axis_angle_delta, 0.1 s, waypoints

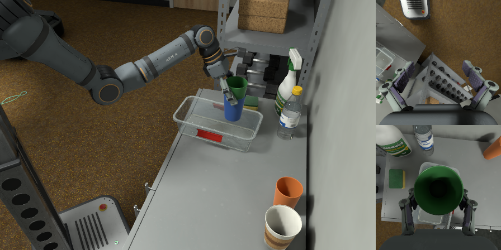R 649 -281 1080, 39 -34 -86, -66 -75 1, 72. L 403 339 1340, 0 0 -100, 0 100 0, 106. Camera 119 -948 1678, 35 67 -66, 88 -47 -1

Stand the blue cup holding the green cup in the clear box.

right position: 0.3 1.0 -0.1; rotation: 0.37 -0.13 0.92 0.7; gripper: 6.3
left position: 0.0 -0.1 0.0; rotation: -0.16 -0.98 0.12 0.1
